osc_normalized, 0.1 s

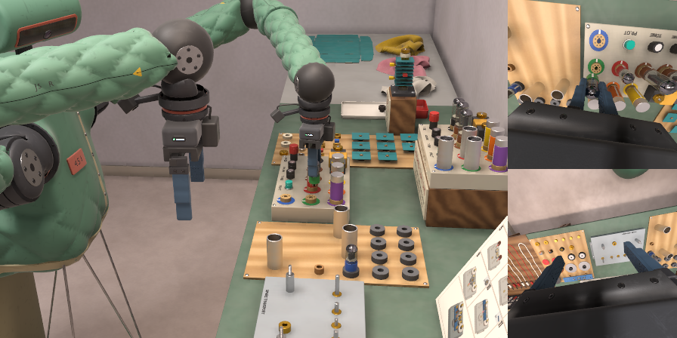R 507 -538 347, 0 0 -100, 0 100 0, 110. L 692 18 125, 1 0 -100, 21 98 0, 22. Base. Camera 676 -1408 793, -8 90 -42, 100 7 -3

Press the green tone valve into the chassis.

[0.002, -0.001, -0.001, 0.000, 0.000, 0.000, -1.00, -0.009, 0.006, -0.046, 0.003, 0.004, -0.013, 1.00, 0.000, 0.000, 0.000]
